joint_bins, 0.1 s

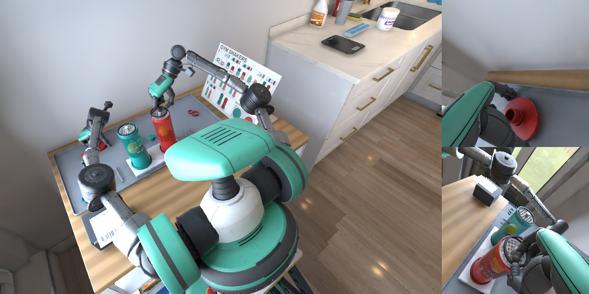R joints 125 29 -71 71 121 -90 -38, 575 -47 219, -2 2 -100, 0 100 2, 0, tips 18 37 106, 19 52 108, 6 45 64, -10 42 57, -21 41 52. L joints 121 16 -106 40 71 -76 73, 794 233 20, -1 -1 -100, -71 -71 1, 94, tips 15 8 124, 24 -102 126, 6 -101 125, -10 -40 66, -21 -39 59. Torso joints 85. Base. Camera -116 193 786, 53 -39 -75, -61 -79 -2

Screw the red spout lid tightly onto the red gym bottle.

128 128 128 128 128 128 128 0 127 127 129 128 129 129 128 128 128 128 128 128 128 128 128 128 128 128 128 128 128 128 234 128 124 128 128 131 128 128 132 128 128 128 128 128 128 128 128 128 128 128
